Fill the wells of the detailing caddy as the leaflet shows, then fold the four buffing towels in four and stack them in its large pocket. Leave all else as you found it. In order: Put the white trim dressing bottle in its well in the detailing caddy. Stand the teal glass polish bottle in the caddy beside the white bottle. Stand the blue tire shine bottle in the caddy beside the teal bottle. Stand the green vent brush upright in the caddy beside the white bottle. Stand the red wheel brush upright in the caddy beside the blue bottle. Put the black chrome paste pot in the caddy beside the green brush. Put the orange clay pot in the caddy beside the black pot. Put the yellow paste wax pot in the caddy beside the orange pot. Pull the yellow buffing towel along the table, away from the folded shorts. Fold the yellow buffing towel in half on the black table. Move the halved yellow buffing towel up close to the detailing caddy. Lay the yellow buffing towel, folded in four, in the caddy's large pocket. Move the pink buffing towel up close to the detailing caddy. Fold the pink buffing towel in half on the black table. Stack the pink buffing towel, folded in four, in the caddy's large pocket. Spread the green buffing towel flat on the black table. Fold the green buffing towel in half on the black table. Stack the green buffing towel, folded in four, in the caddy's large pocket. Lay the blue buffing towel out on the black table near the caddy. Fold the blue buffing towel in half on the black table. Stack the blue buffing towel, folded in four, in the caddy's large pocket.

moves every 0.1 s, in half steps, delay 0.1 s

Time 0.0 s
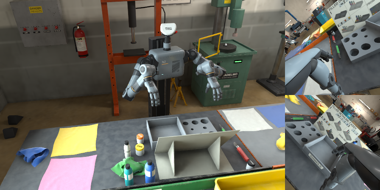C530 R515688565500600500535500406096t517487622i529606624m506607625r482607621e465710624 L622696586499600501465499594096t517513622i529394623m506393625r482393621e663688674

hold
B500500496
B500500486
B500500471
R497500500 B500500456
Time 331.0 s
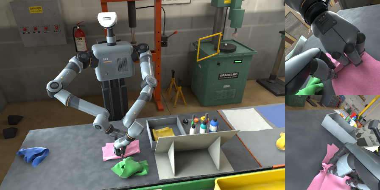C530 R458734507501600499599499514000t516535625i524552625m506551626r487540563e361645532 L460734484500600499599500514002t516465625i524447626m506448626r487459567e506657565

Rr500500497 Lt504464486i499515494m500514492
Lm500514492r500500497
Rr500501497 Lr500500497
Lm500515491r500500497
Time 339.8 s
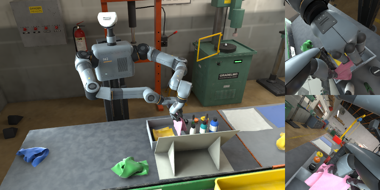C530 R549692537540591506591460513000t515535624i524552625m506551626r486543556e419649532 L552692514540591506590459513000t516464625i524448625m506448626r486457556e562637599

hold
hold
hold
hold
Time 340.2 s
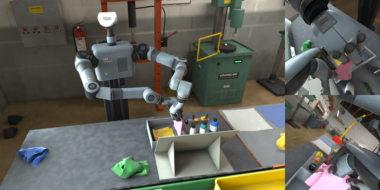C530 R549692537540591506591460513000t515535624i524552625m506551626r486543556e419649532 L552692514540591506590459513000t516464625i524448625m506448626r486457556e562637599

hold
R499506502 L498504499
R499512502500500497500 L498508499
R497520500 L497518498501502498500
R496526499500500497500 L497524498500502497500
R496530499500500497500 L495528496500500497500
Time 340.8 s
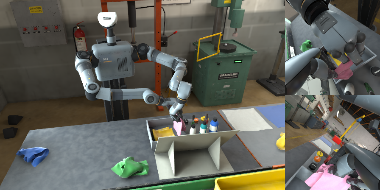C530 R549694537541591506590459513000t515535624i524552625m506551626r486543556e419651532 L552694514541591506590459512000t516464625i524448625m506448626r486457556e562638599

R494532498501500496500 L491530495500500497500e497506495
R488528498 L485528496500500497500
R480524497e481510498 L481520495
R474520497e477508497 L475516496
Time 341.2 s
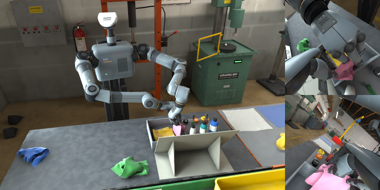C530 R547700536543590506589457512000t515535624i524552625m506551626r486543556e417654533 L550701513543590506589457512000t516464625i524448625m506448626r486457556e561639598

R471516498e473510496 L471512495
R471512498e473510496 L470512496
R471512498e471508498 L471512495
R470512496e473506496 L471512495
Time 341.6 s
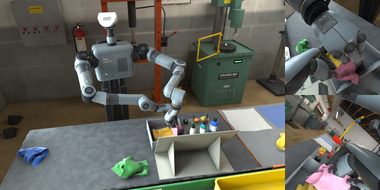C530 R541703535543590506589456513000t515535624i524552625m506551626r486543556e412656532 L545704513543590506589457512000t516464625i524448625m506448626r486457556e560641596

R470516496500500503500e473504496 L470514496499500502500
R470518496e475504496 L470516496500500503500
R471518498499500504500e477502497 L471516495499500504500
R471518498499500504500 L471518495499500504500
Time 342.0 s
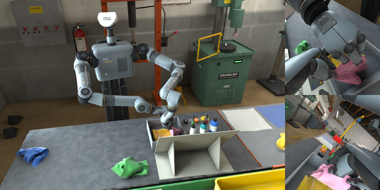C530 R535707535542590506590457512000t515535624i524552625m506551626r486543556e406657531 L538707512542591506590457512000t516464625i524448625m506448626r486457556e558643595

R471518498499500504500 L473518496499500504500
R470520496501500506500 L473518496499500504500
R471520498501500506500 L471518495498500506500
R474520497499500507500 L474520494499500507500
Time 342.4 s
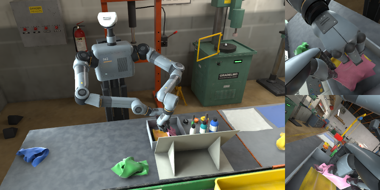C530 R529711534539592506591461513000t515535624i524552625m506551626r486543556e401657531 L532711511539592506591461513000t516464625i524448625m506448626r486457556e556646593

R478520498498500509500 L477522497498500509500
R481522498500500510500 L481522498497500510500
R481524498498500512500 L484522498498500512500
R483524499498500512500 L484524498498502512500
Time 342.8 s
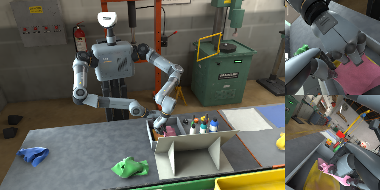C530 R523716533533594505593466513000t515535624i524552625m506551626r486543556e399657530 L526716510533594505593467513000t516464625i524448625m506448626r486457556e554649593

R483524499498500512500 L483526496498502512500
R484522498498500512500 L485524496498500512500
R486520499498500512500 L487520497497500510500
R489516501498500509500 L488514498497500507500
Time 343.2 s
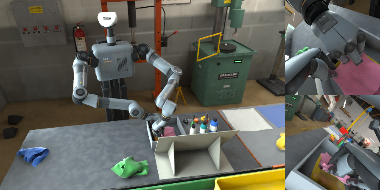C530 R519721532525597504596475513000t515535624i524552625m506551626r486543556e398656530 L522721509525597504596475513000t516464625i524448625m506448626r486457556e552652592

R493510502499500504500 L493510499499500504500
R496506502500500503500 L497504500500500503500
hold
L501500498
